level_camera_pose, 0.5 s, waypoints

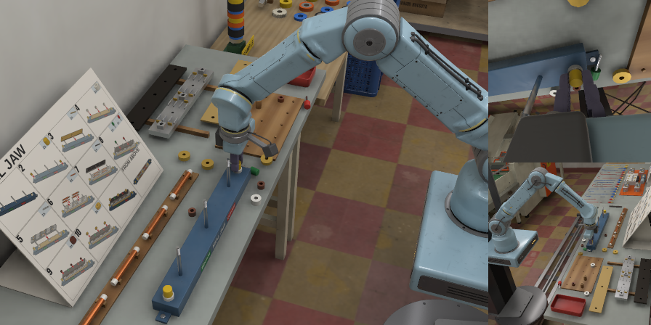R -23 948 1076, 0 100 0, 33 0 94, 17. Base. Camera 1003, 0 66 75, 100 0 0
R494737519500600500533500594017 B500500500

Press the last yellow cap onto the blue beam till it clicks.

R494736519500600500533500594027
